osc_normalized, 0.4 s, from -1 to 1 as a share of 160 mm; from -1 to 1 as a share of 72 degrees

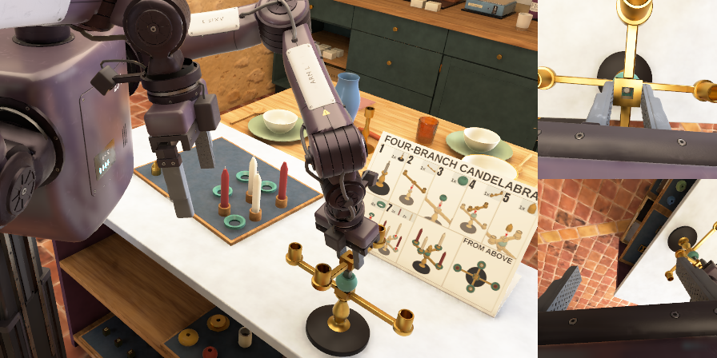R 299 -116 494, 20 0 -98, 0 100 0, 110. L 537 130 206, 20 27 -94, 81 -58 0, 30. Base. Camera 446 -691 866, -8 85 -52, 99 13 6

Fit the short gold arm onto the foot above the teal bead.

[0.000, 0.000, 0.000, 0.000, 0.000, 0.000, -1.00, 0.005, -0.002, -0.060, 0.000, 0.000, 0.000, 1.00, 0.000, 0.000, 0.000]
